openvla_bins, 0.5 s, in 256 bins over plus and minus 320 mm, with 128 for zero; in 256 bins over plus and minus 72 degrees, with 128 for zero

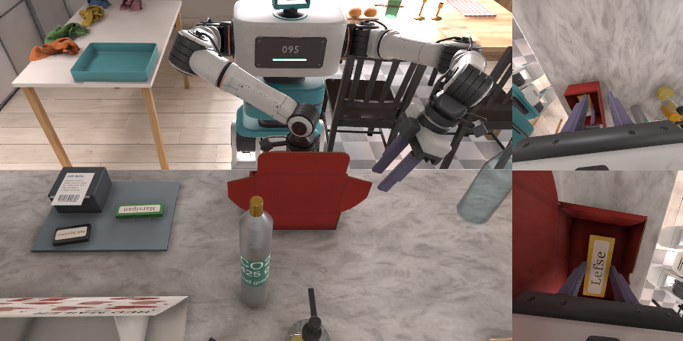R 101 68 967, -2 70 71, -1 -71 70, 55. L 289 15 799, -34 64 68, -1 73 -69, 45. Base. Camera 776, 2 -71 -70

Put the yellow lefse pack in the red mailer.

128 136 136 128 128 128 106 128 128 128 128 128 128 89 128 128 128
